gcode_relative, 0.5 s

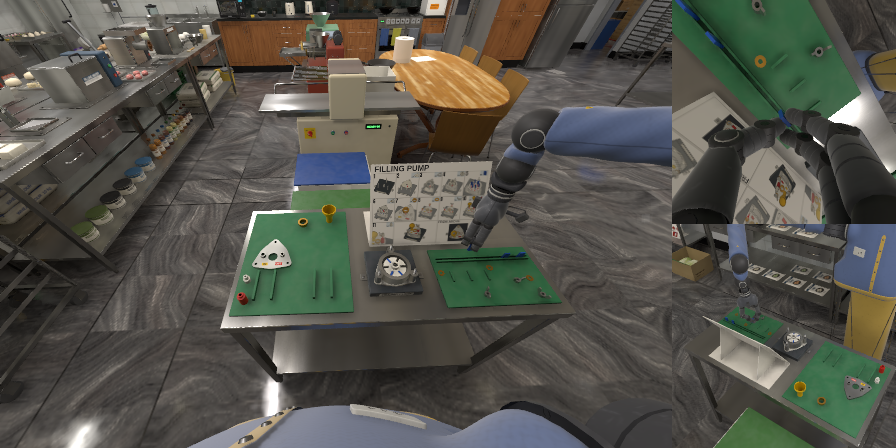R 602 -460 121, -9 3 -100, -74 67 8, 0, tips 0 -9 176, 15 10 178, -15 5 177. Base. Camera 135 -12 723, 68 -2 -73, -3 -100 -1

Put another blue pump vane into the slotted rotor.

G91 G1 X-15.7 Y113.0 Z13.0 A0.1 B0.4 C0.5 S0.0
